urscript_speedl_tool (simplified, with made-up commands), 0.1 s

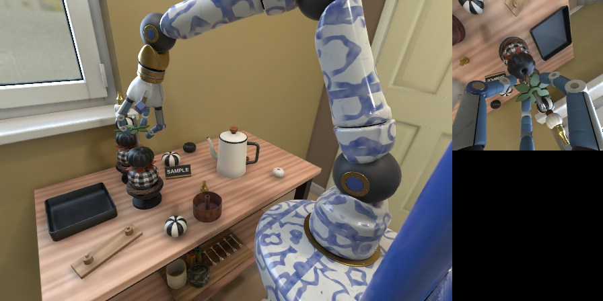R -224 243 563, -33 94 12, -87 -35 35, 46, tips 0 -29 145, 29 13 146, -29 14 146. Base. Camera 1258, 2 47 88, 100 -4 0

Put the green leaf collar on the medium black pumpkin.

speedl(in_tool([0.003, -0.046, 0.118, -0.09, 0.02, 0.00]), a=5)
rq_move(198)
set_thumb([0.000, 0.000, 0.000])
set_index([0.000, 0.000, 0.000])
set_middle([0.000, 0.000, 0.000])
set_base([0.000, 0.000, 0.00])
